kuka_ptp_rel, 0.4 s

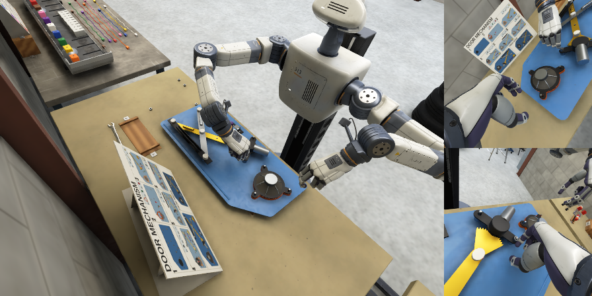R joints 92 21 -94 84 126 -69 -66, 491 24 63, 0 -1 -100, -53 85 0, 12, tips 15 26 124, 15 64 125, 6 44 74, -10 40 66, -21 39 59. L joints 60 87 -40 131 90 -71 21, 422 299 162, 0 -1 -100, -91 42 0, 47, tips 15 -16 124, 24 -78 125, 6 -78 125, -10 -41 66, -21 -39 60. Torso joints 617. Base. Camera 946 420 826, -43 -47 -77, -78 62 6

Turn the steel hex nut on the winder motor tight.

R: PTP_REL {A1 0.20, A2 1.37, A3 -0.01, A4 3.80, A5 -0.78, A6 1.33, A7 2.18}
R: GRIP(14.5)
R: SET_index({index_x 0.2, index_y 1.1, index_z -0.6})
L: PTP_REL {A1 -0.05, A2 0.33, A3 0.00, A4 0.08, A5 0.19, A6 0.26, A7 -0.13}
L: GRIP(46.3)
